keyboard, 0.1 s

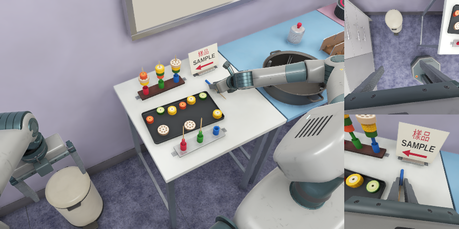R 174 997 982, -39 71 59, 83 0 55, 16. L -342 719 340, 0 100 0, 81 0 59, 128. Base. Camera 1014, -3 78 63, 100 3 0

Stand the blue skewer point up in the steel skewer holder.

R> x16
